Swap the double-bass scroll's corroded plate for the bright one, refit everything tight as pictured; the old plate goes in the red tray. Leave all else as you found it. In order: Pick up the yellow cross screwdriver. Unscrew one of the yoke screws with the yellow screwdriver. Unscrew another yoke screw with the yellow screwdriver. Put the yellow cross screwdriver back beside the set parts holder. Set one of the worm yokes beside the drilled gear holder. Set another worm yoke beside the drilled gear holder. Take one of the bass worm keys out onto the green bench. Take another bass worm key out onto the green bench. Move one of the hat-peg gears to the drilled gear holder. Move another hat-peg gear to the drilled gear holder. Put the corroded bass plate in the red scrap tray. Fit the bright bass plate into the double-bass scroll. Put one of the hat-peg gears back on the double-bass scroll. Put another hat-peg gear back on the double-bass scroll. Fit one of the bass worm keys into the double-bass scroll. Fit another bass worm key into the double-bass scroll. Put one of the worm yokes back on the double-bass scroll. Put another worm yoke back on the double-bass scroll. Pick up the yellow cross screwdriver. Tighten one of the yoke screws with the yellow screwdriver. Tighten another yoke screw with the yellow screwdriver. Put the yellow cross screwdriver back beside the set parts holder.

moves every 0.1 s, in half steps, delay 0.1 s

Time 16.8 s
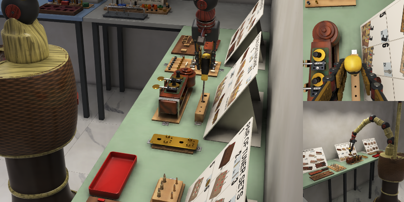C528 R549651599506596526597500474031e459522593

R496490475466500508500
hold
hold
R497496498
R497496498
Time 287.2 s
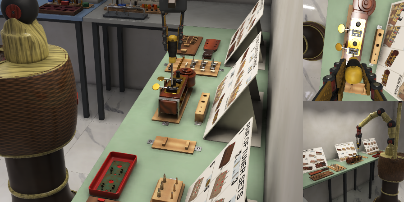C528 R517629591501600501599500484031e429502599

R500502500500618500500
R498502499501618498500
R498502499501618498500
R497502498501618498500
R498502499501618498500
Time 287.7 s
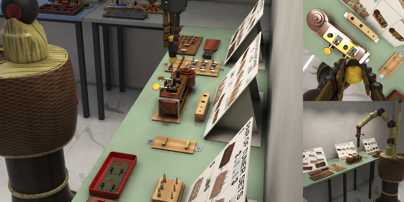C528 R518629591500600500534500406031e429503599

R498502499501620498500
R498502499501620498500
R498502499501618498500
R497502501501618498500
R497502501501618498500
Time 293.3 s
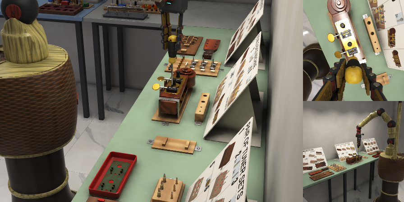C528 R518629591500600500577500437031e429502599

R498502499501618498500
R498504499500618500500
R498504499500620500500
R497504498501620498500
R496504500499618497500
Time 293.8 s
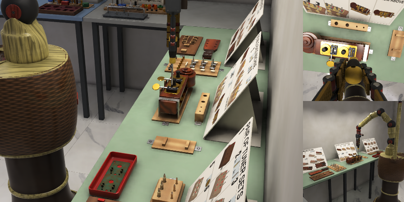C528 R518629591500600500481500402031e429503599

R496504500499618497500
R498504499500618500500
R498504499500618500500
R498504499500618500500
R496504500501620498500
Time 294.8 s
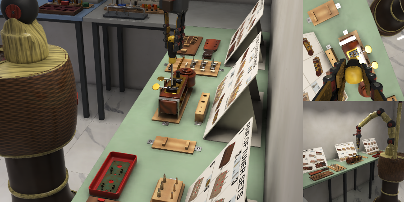C528 R518629591498600500427499569031e430503599

R496504500501612498500
R496504500501572498500
R496504500500528500500
hold
hold
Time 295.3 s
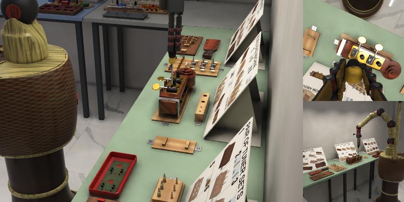C528 R518629591499600501482499598031e430503599

R497496498
R497488498501492498500
R497486498500452500500
R497490501498408499500
R497496501498388499500
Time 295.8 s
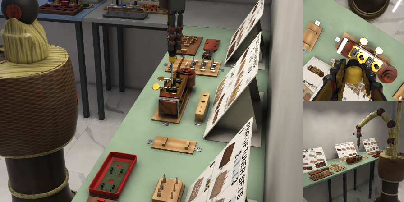C528 R517627591499600501460499592031e429502599

R497496501500384500500
R498496499500384500500
R498496499500384500500
R497496501500382500500
R497496501500382500500
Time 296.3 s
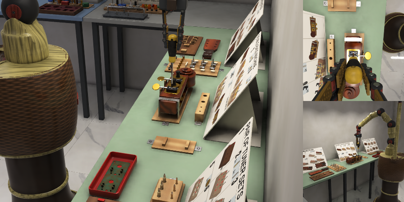C528 R517628591499600500400499510031e429502599

R498496499498384499500
R498496499498384499500
R497496501498382499500
R497496501499382502500
R498496499499384502500
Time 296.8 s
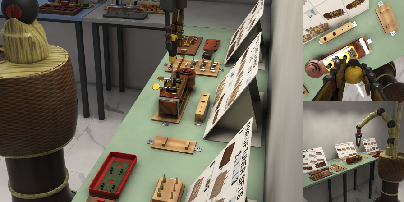C528 R517627591500600499444500417031e428502599

R498498499500384500500
R498498499500382500500
R497496498498382499500
R498494499498384499500
R497496501500384500500
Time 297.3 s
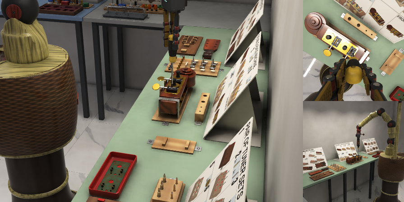C528 R518628591501600500546499411031e428502599

R497498501500382500500
R498498499500382500500
R498496499498382499500
R498496499498390499500
R497496501500430500500
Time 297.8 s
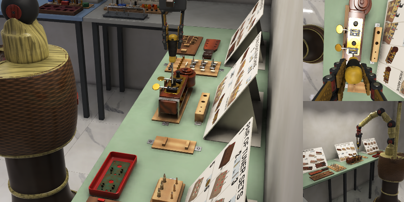C528 R518628591501600501600499497031e428502599

hold
hold
hold
R497498501
R496500502500498500500
R496506502
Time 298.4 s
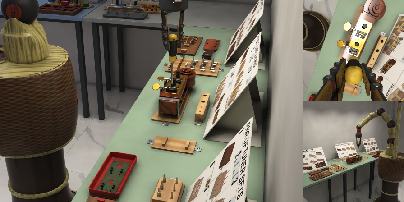C528 R518628591500600501598500518031e428502599

R497508501500506500500
R498506499501536498500
R497502501501566498500
R497502501501582498500
R497502501500586500500
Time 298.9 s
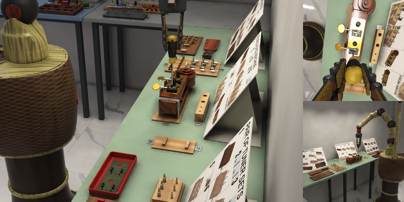C528 R517629591501600500599499487031e429502599

R498502499503588499500
R498502499503588499500
R498502499503588499500
R497502501501588498500
R497502501501588498500
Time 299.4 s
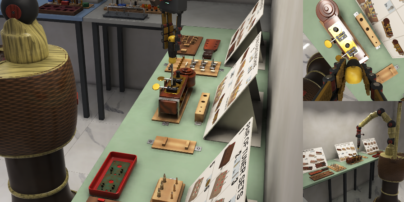C528 R517629591501600500561500421031e429502599

R497502501501584498500
R497502501503566499500
R498502499503546499500
R497502501501534498500
R497502501500532500500
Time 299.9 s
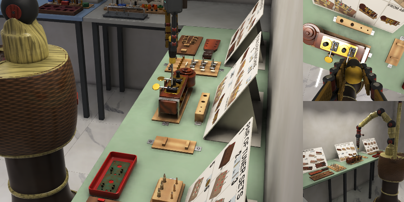C528 R517629591501600499509499400031e429502599

R497502501500532500500
R498496499500490500500
hold
hold
hold
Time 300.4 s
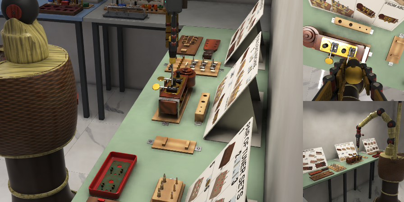C528 R518629591500600499506499400031e429502599

hold
R496476500
R497454498500500500506
R497440489500502500500
R497446473500504504500
R499466449500508509500
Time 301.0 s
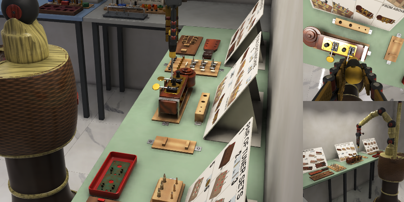C528 R517622591501600499505499400031e425500600

R499486424500510512500
R501500397501512514500
R500504378500514516500
R500506371499516518500
R498506370499518518500
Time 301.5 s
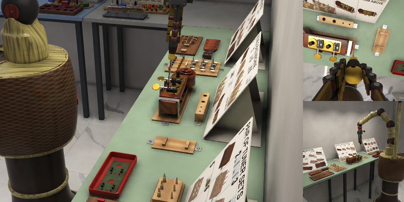C528 R517618569490599501496501400031e432503591

R497506372499518518500
R499506373502516517500
R499506373502516517500
R499506373502516517500
R498508377502516517500
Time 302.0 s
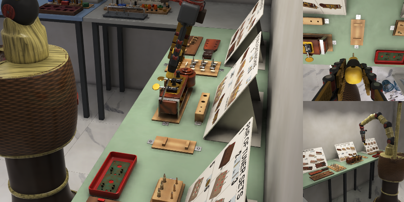C528 R517620535474596507480502402031e446515573

R497512383502516517500
R496524401501512514500
R498542423501510510500
R498564451501506507500
R499582474
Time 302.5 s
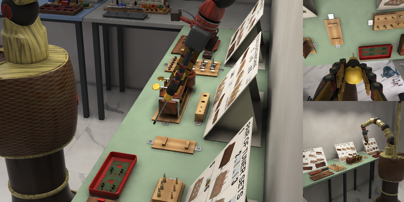C528 R517627506462591515467502406031e458534553

R499594490497500501500
R498594499
R498586503
R501574503
R510556499500500496500
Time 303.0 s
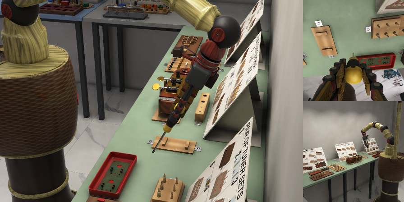C528 R517650502460591515466501406031e463547548

R522538494498500492500
R536534488494500485500
R544544488492500482500
R544554488492500477500
R542556487493500475500
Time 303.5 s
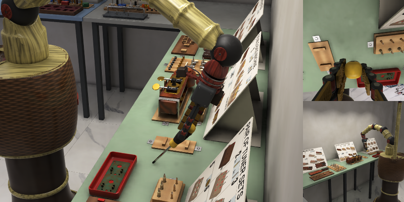C528 R524663500467594512466501406031e467556546

R534560489491500474500
R527564492491500474500
R521566496490500473500
R514566496491500472500
R508556498491500474500
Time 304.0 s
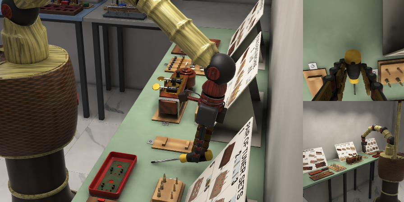C528 R533681496487599505466500406031e466559545

R503542499495500481514
R502520501
R498506503498500496500
hold
hold
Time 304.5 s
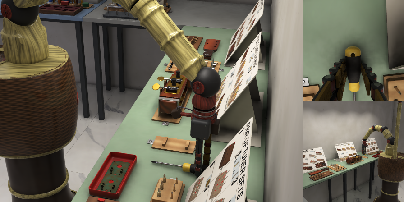C528 R535691496500600501466501406034e465559545

hold
hold
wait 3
R498494503
hold
R498496503
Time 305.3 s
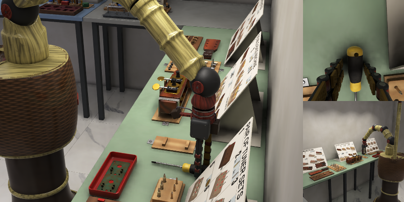C528 R535691496500600500466500406046e465559545

hold
R499496502
R499492502
R497474501
R497452501
R497420501
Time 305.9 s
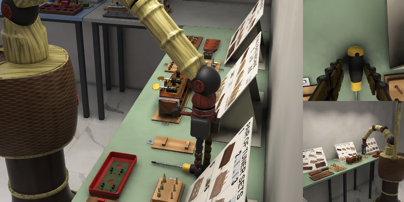C528 R535689496500600500466500406046e464558546

R495400504
R497386501
R496392502
R497418501
R497444501
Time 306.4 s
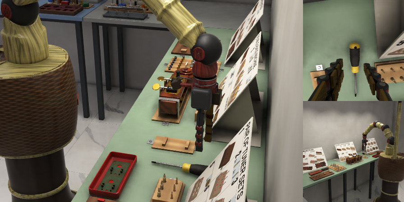C528 R534665496501600500466500406046e459543550

R497472501
hold
hold
hold
hold
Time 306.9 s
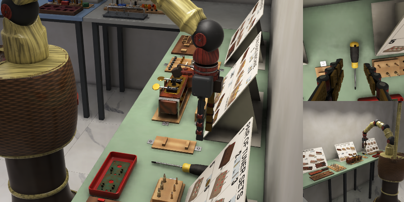C528 R535658496500600500466500406046e458540550

hold
hold
hold
hold
hold
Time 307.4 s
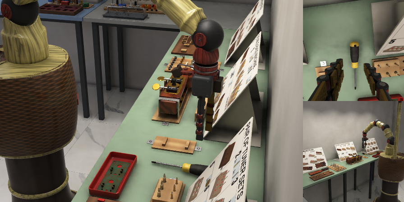C528 R535658496500600500466500406046e458540550

hold
hold
hold
hold
hold
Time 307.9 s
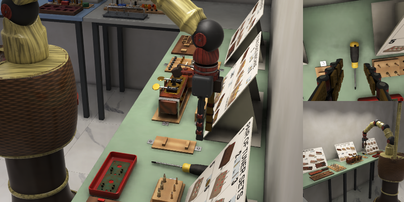C528 R535658496500600500466500406046e458540550

done
